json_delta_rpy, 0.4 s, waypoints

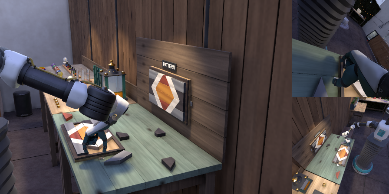R 285 -421 59, 0 3 -100, -4 100 3, 42, tips 15 7 125, 15 86 126, 7 44 74, -9 41 66, -21 39 60. Base. Camera -880 -633 622, 96 -1 -27, -1 -100 -1

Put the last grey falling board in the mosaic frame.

{"arm": {"position": {"x": 0.9, "y": 1.0, "z": -0.1}, "rotation": {"roll": 0.0, "pitch": -0.1, "yaw": 0.0}, "thumb": {"thumb_x": 0.0, "thumb_y": 0.1, "thumb_z": 0.0}, "index": {"index_x": 0.1, "index_y": -0.2, "index_z": 0.0}, "middle": {"middle_x": 0.0, "middle_y": 0.0, "middle_z": 0.1}, "ring": {"ring_x": 0.0, "ring_y": 0.0, "ring_z": 0.1}, "little": {"little_x": 0.2, "little_y": -0.1, "little_z": 0.2}}, "base": {"forward": 37.5, "left": 9.7, "turn_left": -4.5}}
